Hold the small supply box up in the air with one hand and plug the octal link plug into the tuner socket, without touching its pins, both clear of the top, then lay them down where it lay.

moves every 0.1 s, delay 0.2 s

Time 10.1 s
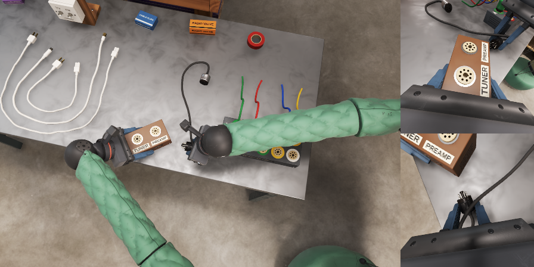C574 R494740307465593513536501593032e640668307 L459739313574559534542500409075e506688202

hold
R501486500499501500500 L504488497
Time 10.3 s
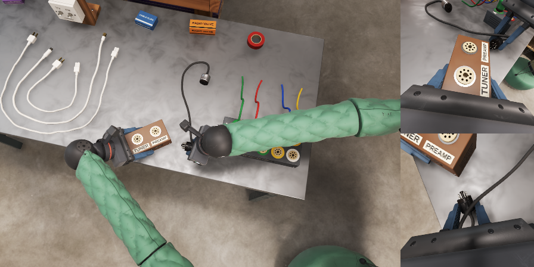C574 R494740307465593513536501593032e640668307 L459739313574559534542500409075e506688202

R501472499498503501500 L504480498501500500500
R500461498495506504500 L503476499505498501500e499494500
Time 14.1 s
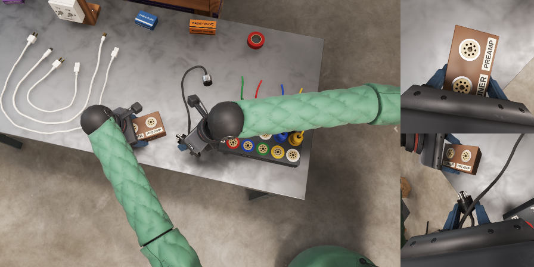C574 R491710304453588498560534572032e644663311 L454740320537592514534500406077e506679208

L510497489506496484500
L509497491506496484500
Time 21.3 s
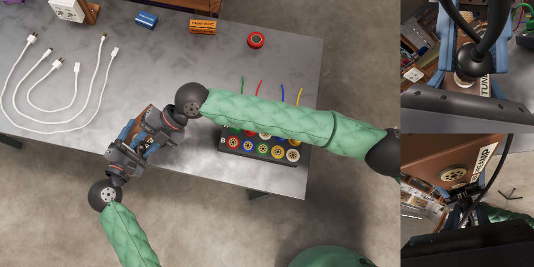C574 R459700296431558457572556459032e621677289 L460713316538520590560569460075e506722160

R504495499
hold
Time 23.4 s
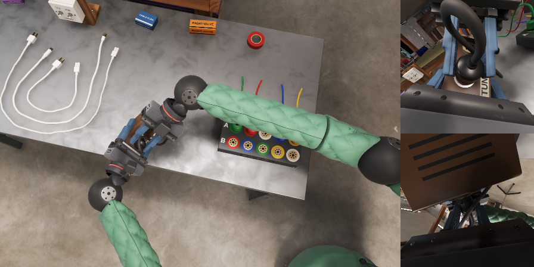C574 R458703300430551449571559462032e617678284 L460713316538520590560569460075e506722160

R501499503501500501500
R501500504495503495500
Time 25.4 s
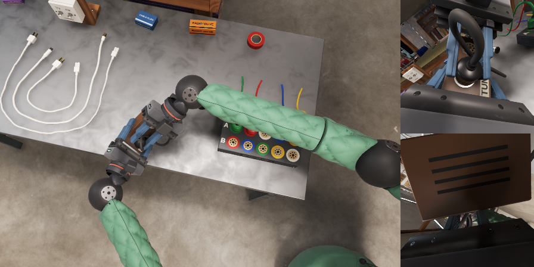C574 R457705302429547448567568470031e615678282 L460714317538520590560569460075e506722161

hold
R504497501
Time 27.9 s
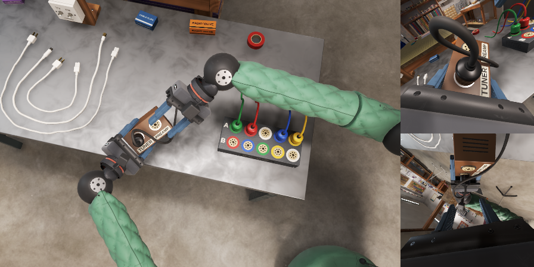C574 R476685307429549450568566468056e638680302 L462715315553532579557555439075e501713166

R507487496 L504507497486509497500
R503494499 L503508496486509497500
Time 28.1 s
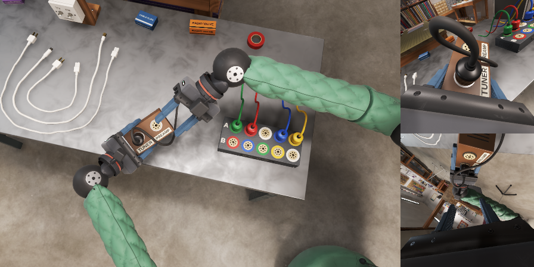C574 R481679306429549450568566468056e642679306 L463717315559538571554547430075e500709170

L503509496487509497500
L504510496486509497500
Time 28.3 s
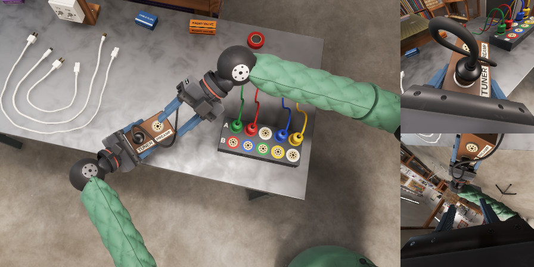C574 R483676306429549450568566468056e643678307 L463720314565544562549537421075e500704175

L504511496485508498500
R503498499 L504512496486508499500
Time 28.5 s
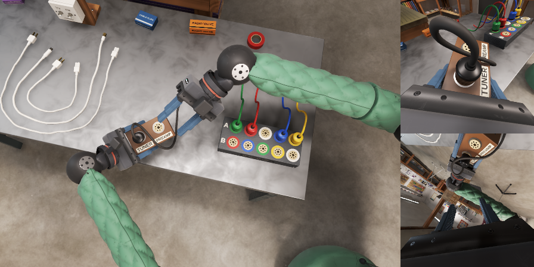C574 R482676306429549449568566468056e643678307 L464723314570548552544528415075e500700181

L504514495486508499500
L506516494487507499500
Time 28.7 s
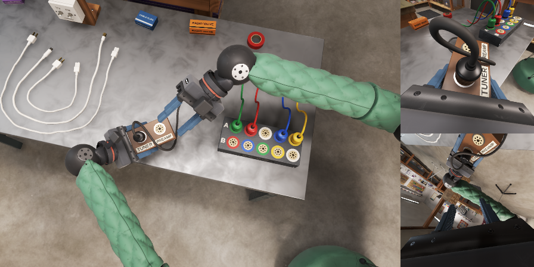C574 R482676306429549449568566468056e643678307 L464726313574552542539517410075e501696188

L506515495492505500500
L505513495
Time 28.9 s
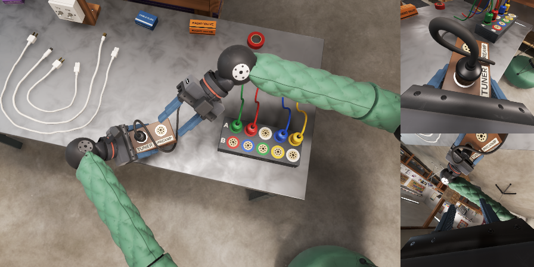C574 R483676306429549449568566468056e643678307 L464730312577555532534507406075e503691196

L505508496
R501497499 L505505495
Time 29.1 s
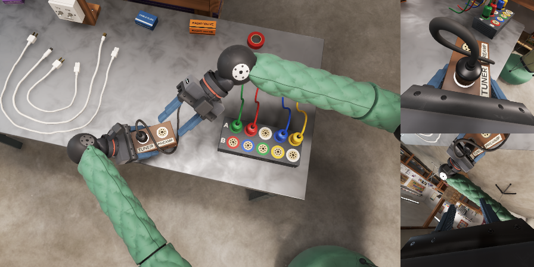C574 R483676306429548449568566468056e643678307 L465734312578557525530500405075e505688201

L506502497
R502498500
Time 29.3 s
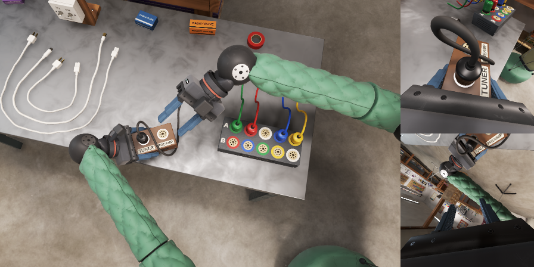C574 R483676306429549449568566468056e643678307 L465737311578557524529500404075e506688203

L506501497
hold
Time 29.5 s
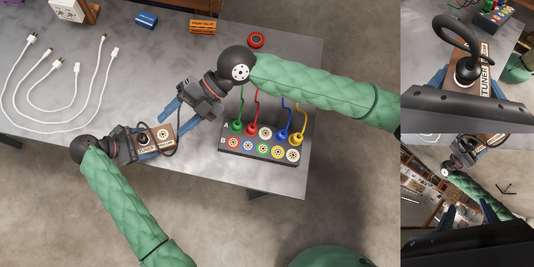C574 R482676305429549449568566468056e643678307 L465737311579556524529500404075e507687204

hold
hold
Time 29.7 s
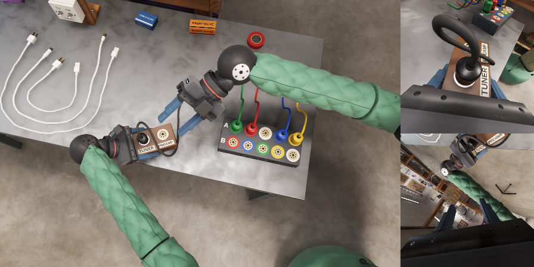C574 R483676306429549449568566468056e643678307 L465738312580556524529499404075e507686205

L506499497
hold
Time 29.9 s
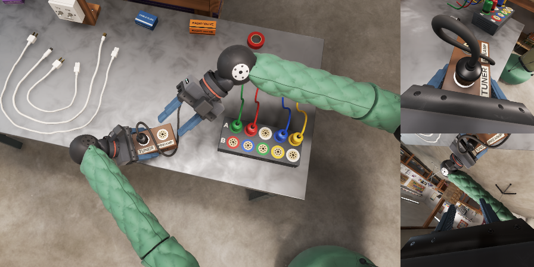C574 R483676306429549449568566468056e643678307 L465738312580556524529499404075e507686206

hold
hold
R501497499
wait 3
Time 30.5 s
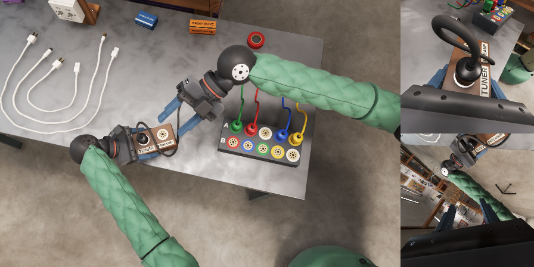C574 R482676306429549449568566468056e643678307 L465738312580556524529499404075e507687205

L504496499500498504500
L502492499499496505500
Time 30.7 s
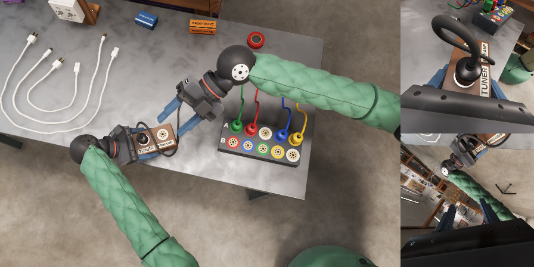C574 R482676305429549449568566468056e643678307 L465738312579556524529499404075e507687205

R502498499 L498491500500493504500
L494493502501492502500
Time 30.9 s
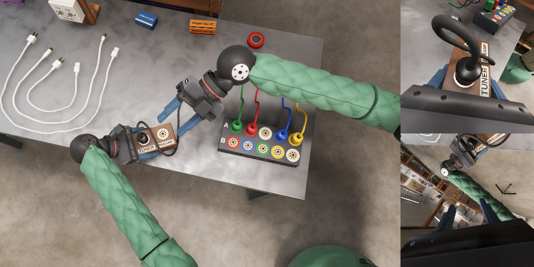C574 R482676306429549449568566468056e643678307 L465737312578558524531499405075e507687204

L492496503501491500500
L493498504500492499500
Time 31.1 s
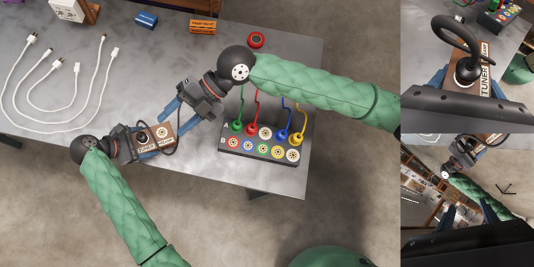C574 R482676306429549449568566468056e643678307 L463736313575560529536500407075e505690199

R502498500 L496501501500495500500
L502502499
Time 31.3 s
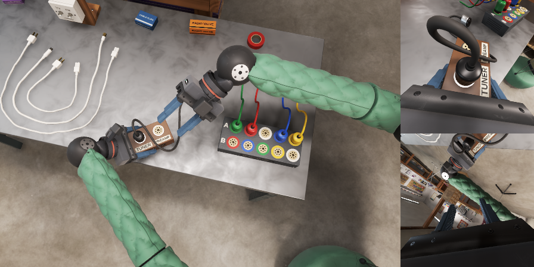C574 R482676305429549449568566468056e643678307 L461737314572560534542500409075e504690198

L503502497
L504500497
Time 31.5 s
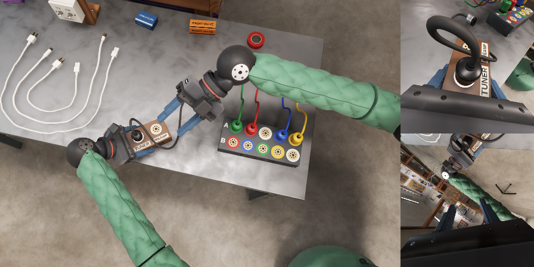C574 R482676306429549449568566468056e643678307 L459738315571561535544500410075e504689199

R502498500 L504500497
L504500497500500501500
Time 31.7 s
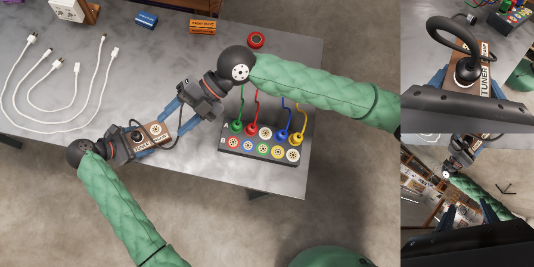C574 R482676305429549449568566468056e643678307 L459738315572559536544500410075e505689200

hold
hold
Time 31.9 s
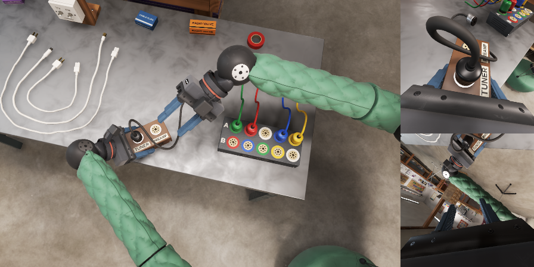C574 R483676305429549449568566468056e643678307 L459738314572559536545500410075e505689200

L505500497
L508499495500503501500
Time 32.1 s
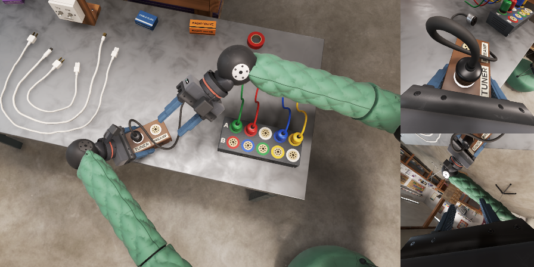C574 R483676306429549449568566468056e643678307 L459738314572559536544500410075e505689201

L511498493500506501500
L515498492500509501500
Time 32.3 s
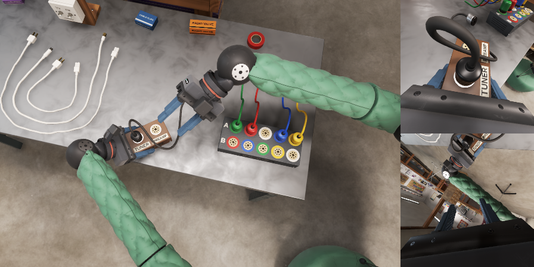C574 R482676306429549449568566468056e643678307 L459739314572559536544500410075e505689200

L515498491500509501500
L513499493500507501500
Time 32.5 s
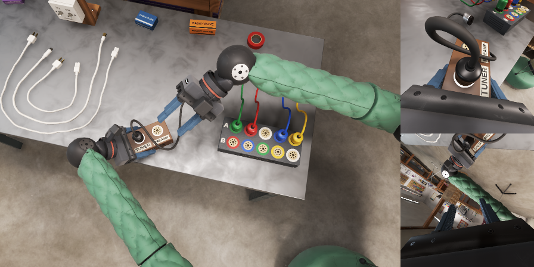C574 R482676306429549449568566468056e643678307 L461738313574559532539500408075e505689201

L510499494500505501500
hold
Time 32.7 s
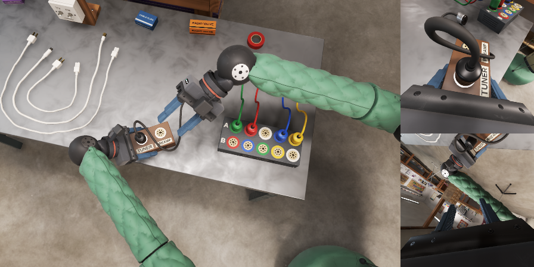C574 R482676306429549449568566468056e643678307 L463739312576559527533500406075e506688202

hold
hold
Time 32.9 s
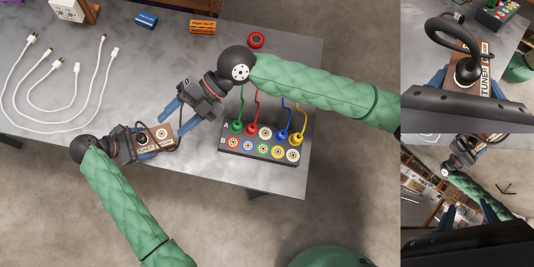C574 R482676305429549449568566468056e643678307 L463739312576560525531500405075e507688204

L504496496501499500500
hold
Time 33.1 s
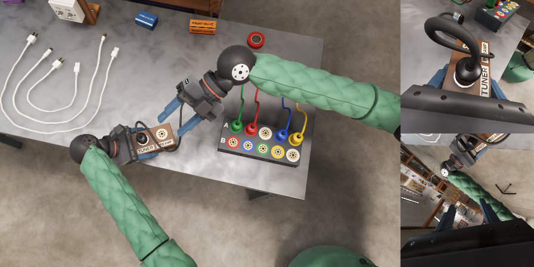C574 R482676306429549449568566468056e643678307 L464739312576560525531500405075e507688204

hold
hold
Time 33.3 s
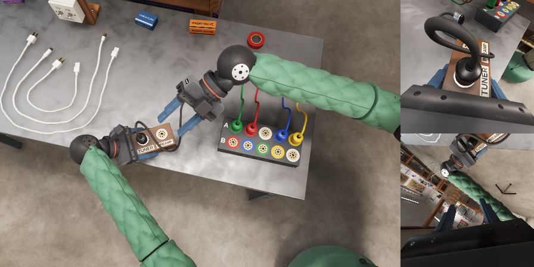C574 R482676306429549449568566468056e643678307 L463739312576559526531500405075e506688203

L505496497
L504496496
hold
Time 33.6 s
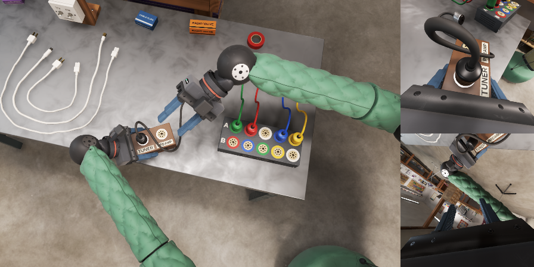C574 R483676306429549449568566468056e643678307 L463739312576559526531501405075e506689202

hold
hold
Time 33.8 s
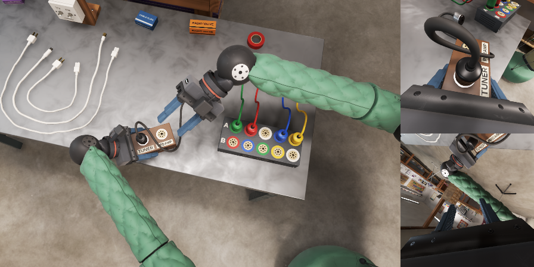C574 R482676306429549449568566468056e643678307 L463739312576559526531501405075e506689202

L504497497500500501531
hold
hold
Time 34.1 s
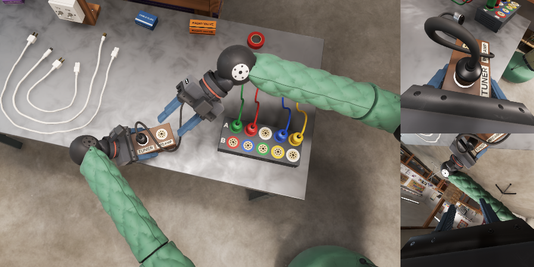C574 R482676306429549449568566468056e643678307 L463739312576559526532501405075e506689202

hold
L504495496499500501500
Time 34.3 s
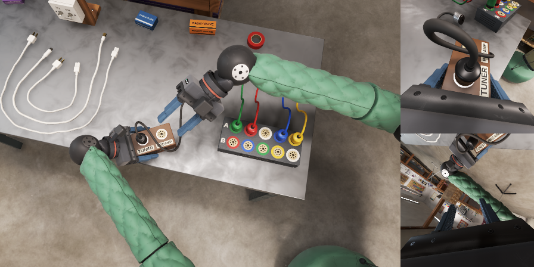C574 R482676305429549449568566468056e643678307 L463738312576560526532501405094e506689202

L500487495498501505500
L494478493497501510500
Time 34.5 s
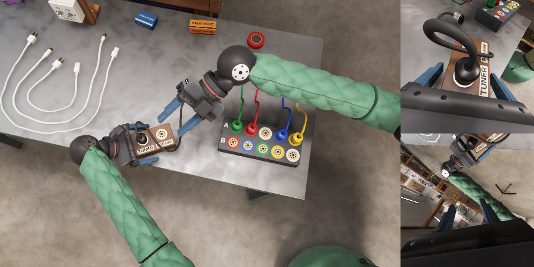C574 R482676305429549449568566468056e643678307 L463738312576560526532501405106e506689202

L485468489496501515500
L477465485495500517500
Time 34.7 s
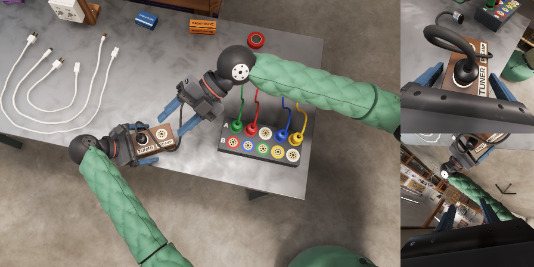C574 R482676306429549449568566468056e643678307 L463737311574563524531500405106e505688200

L472464483495500517500
L473470482495500516500
